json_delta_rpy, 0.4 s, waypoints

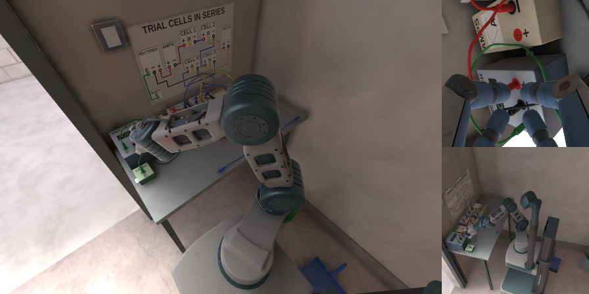R 570 75 162, 71 -3 -70, -38 82 -42, 27, tips 0 -21 157, 21 0 157, 0 25 158, -23 0 158. Base. Head -34 50. Camera 3 120 696, 53 -36 -77, -56 -83 0

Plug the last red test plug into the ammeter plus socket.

{"arm": {"position": {"x": -22.2, "y": -49.2, "z": 16.8}, "rotation": {"roll": 17.5, "pitch": 13.0, "yaw": -29.2}, "grip": 0.15, "thumb": {"thumb_x": 0.0, "thumb_y": -0.1, "thumb_z": 0.0}, "index": {"index_x": 0.1, "index_y": 0.0, "index_z": 0.0}, "middle": {"middle_x": 0.0, "middle_y": -3.0, "middle_z": -0.9}, "ring": {"ring_x": 1.7, "ring_y": 0.0, "ring_z": -0.5}}}
